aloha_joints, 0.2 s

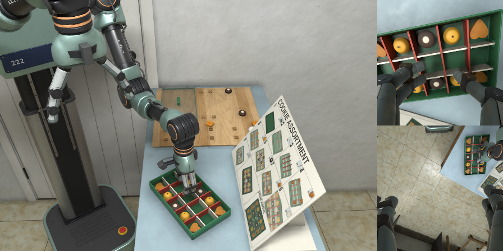R joints 108 -21 10 7 -116 -67, 624 -11 1379, 0 0 -100, 0 100 0, 126, tips 0 -75 146, 12 74 147, -12 74 147. L joints 26 0 79 0 -104 -12, 556 238 921, 1 0 -100, -98 20 -1, 41, tips 0 29 146, 12 -29 146, -12 -29 147. Torso joints 830. Base. Camera 1160 -148 1741, -65 43 -63, 56 83 0
[0.457, 0.002, 1.377, 0.003, -1.824, -0.204, 0.32, 0.000, 0.029, 0.146, 0.012, -0.029, 0.146, -0.012, -0.029, 0.147, 1.890, -0.364, 0.166, 0.124, -2.032, -1.168, 1.00, 0.000, -0.075, 0.146, 0.012, 0.074, 0.147, -0.012, 0.074, 0.147, 0.830, 0.000, 0.000, 0.000]

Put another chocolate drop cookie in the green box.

[0.385, 0.138, 1.476, 0.134, -1.860, -0.189, 0.33, 0.000, 0.030, 0.146, 0.012, -0.028, 0.146, -0.012, -0.028, 0.147, 1.878, -0.364, 0.187, 0.120, -2.043, -1.168, 1.00, 0.000, -0.075, 0.146, 0.012, 0.074, 0.147, -0.012, 0.074, 0.147, 0.830, 0.000, 0.000, 0.000]
